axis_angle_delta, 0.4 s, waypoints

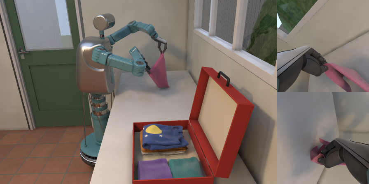R 457 -46 167, 49 -43 -75, 33 90 -29, 0, tips 17 42 123, 21 56 125, 5 54 123. L 579 47 315, 0 0 -100, -97 -22 0, 0, tips 17 -41 123, 22 -54 125, 5 -53 124. Base. Camera 293 -1876 749, 3 92 -38, 100 -5 -5

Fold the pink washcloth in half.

right position: 0.0 0.0 0.0; rotation: -0.60 -0.49 -0.63 0.1; thumb: 0.1 1.8 -0.8; index: -0.2 -1.4 -0.5; middle: 0.0 -0.4 -0.2
left position: 0.0 0.0 0.0; thumb: 0.1 -1.7 -0.7; index: -0.2 1.4 -0.6; middle: 0.0 0.5 -0.3
base: 0.0 0.0 0.0
